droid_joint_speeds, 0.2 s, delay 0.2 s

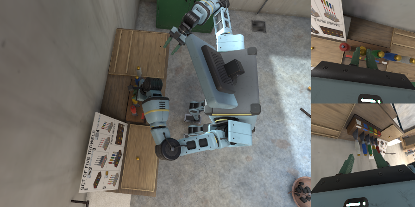R joints 98 88 -48 140 104 -57 7, 393 -242 308, 50 57 -65, -75 66 0, 56. L joints 132 24 -90 100 -102 88 77, 561 71 284, 50 0 -87, 0 -100 0, 19. Torso joints 423. Base. Camera 425 428 1282, 1 -31 -95, -99 -11 2

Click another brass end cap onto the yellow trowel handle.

[0.00, 0.00, 0.00, 0.00, 0.00, 0.00, 0.00, 0.49, 0.00, 0.00, 0.00, 0.00, 0.00, 0.00, 0.00, 1.00, 0.000, 0.000, 0.000, 0.00]
